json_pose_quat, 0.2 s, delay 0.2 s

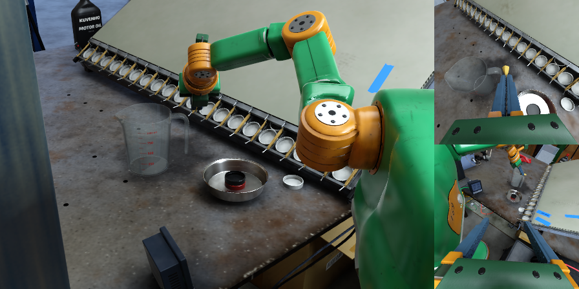R 246 -86 326, 29 75 -60, 96 -27 12, 80. L 514 401 185, 71 13 -70, 17 -98 0, 2. Camera -499 283 640, 88 6 -48, 8 -100 2
{"right": {"position": [0.246, -0.086, 0.326], "rotation": [0.227, -0.697, -0.560, -0.387], "gripper": 0.080}, "left": {"position": [0.514, 0.401, 0.185], "rotation": [0.034, -0.918, -0.080, -0.387], "gripper": 0.002}}

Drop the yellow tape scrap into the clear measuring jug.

{"right": {"position": [0.246, -0.085, 0.326], "rotation": [0.226, -0.697, -0.560, -0.387]}, "left": {"position": [0.523, 0.496, 0.196], "rotation": [0.131, -0.868, -0.304, -0.371], "gripper": 0.000}}
